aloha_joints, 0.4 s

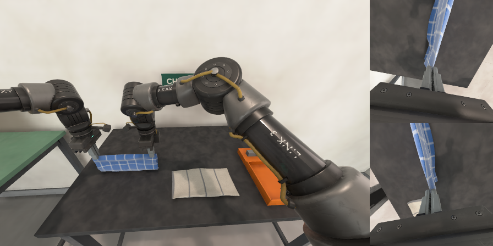R joints 116 -13 -117 69 -68 35 91, 548 51 130, 0 0 -100, 99 -15 0, 2. L joints 119 28 -126 87 -70 27 47, 585 291 129, 0 0 -100, -99 14 0, 3. Torso joints 675. Base. Camera 139 -17 542, 83 -16 -54, -20 -98 0
[2.085, 0.486, -2.203, 1.522, -1.224, 0.467, 0.828, 0.02, 2.023, -0.228, -2.035, 1.207, -1.190, 0.604, 1.595, 0.02, 0.675, 0.000, 0.000, 0.000]

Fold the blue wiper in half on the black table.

[2.013, 0.662, -2.174, 1.893, -1.163, 0.230, 1.029, 0.04, 1.916, -0.190, -1.941, 1.538, -1.146, 0.352, 1.886, 0.02, 0.675, 0.000, 0.000, 0.000]
